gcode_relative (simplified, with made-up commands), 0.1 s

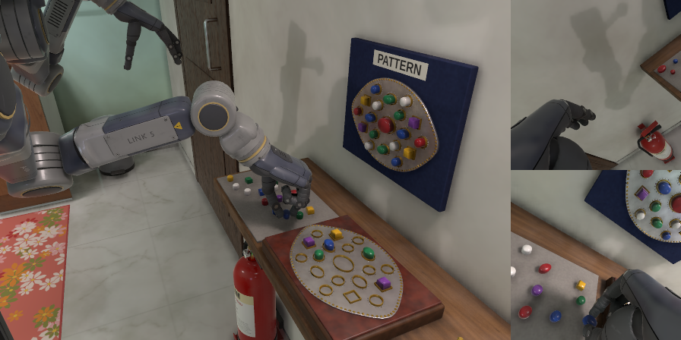R 477 -92 34, 0 0 -100, 97 -22 0, 2, tips 15 35 124, 16 59 126, 6 44 69, -10 40 61, -21 40 55. L 334 341 232, 0 0 -100, -100 0 0, 96, tips 15 12 123, 21 -106 124, 4 -106 125, -13 -107 122, -28 -104 102. Base. Camera 227 -611 424, 31 83 -47, 93 -37 -4

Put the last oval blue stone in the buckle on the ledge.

T1 G91 G1 X1.7 Y-15.7 Z7.5 A0.0 B0.1 C1.1 S0.0
T1 M100 (middle) 0.1 0.2 -2.5
T1 M100 (ring) 0.1 0.9 -2.5
T1 M100 (little) -0.2 1.1 -1.8
